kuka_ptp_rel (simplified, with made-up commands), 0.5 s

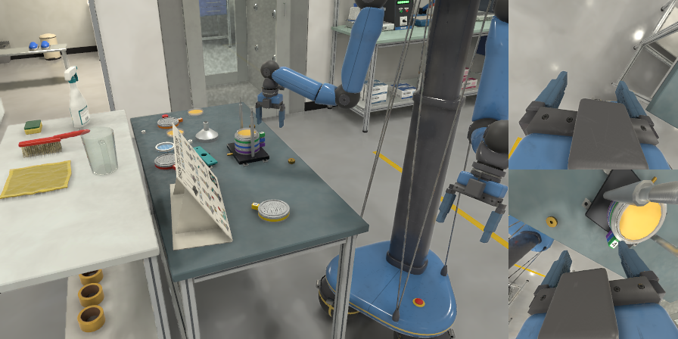R joints 72 2 108 0 -110 -89, 194 -560 151, 0 0 -100, 30 -95 0, 90. L joints 17 9 109 11 -94 -22, 547 317 226, 43 -6 -90, -14 -99 0, 93. Torso joints 779. Base. Camera 1449 486 822, -65 -59 -48, -66 75 -2

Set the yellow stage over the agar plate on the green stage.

R: PTP_REL {A1 -15.40, A2 -8.91, A3 9.76, A4 0.10, A5 -0.81, A6 -4.43}
R: GRIP(84.3)
L: PTP_REL {A1 -0.03, A2 -0.04, A3 0.08, A4 -0.02, A5 -0.02, A6 0.03}
